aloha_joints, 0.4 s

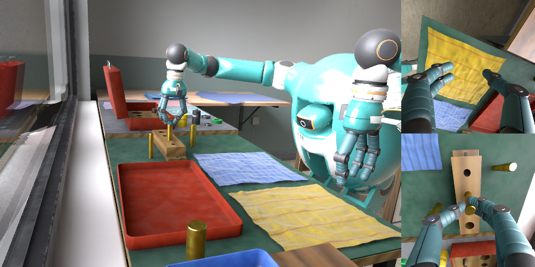R joints 103 64 -61 86 89 -97 52, 587 -236 114, 5 -1 -100, 99 -12 5, 6, tips 0 -12 145, 12 7 146, -12 16 147. L joints 100 99 -66 104 -76 91 42, 471 402 141, 1 -1 -100, 98 20 1, 53, tips 0 36 145, 12 -34 146, -12 -34 146. Torso joints 387. Base. Camera 997 754 349, -46 -85 -25, -89 46 6
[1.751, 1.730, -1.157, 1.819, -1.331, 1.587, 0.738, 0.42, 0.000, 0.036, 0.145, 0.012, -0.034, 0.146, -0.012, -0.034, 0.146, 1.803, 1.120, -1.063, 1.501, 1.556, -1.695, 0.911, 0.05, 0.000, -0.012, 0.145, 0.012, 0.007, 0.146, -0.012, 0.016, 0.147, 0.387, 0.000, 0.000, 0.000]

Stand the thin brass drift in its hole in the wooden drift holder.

[1.751, 1.730, -1.157, 1.820, -1.331, 1.587, 0.738, 0.42, 0.000, 0.036, 0.145, 0.012, -0.035, 0.147, -0.012, -0.035, 0.147, 1.784, 1.117, -1.066, 1.507, 1.544, -1.678, 0.913, 0.00, 0.000, 0.001, 0.139, 0.012, 0.007, 0.146, -0.012, -0.005, 0.138, 0.387, 0.000, 0.000, 0.000]
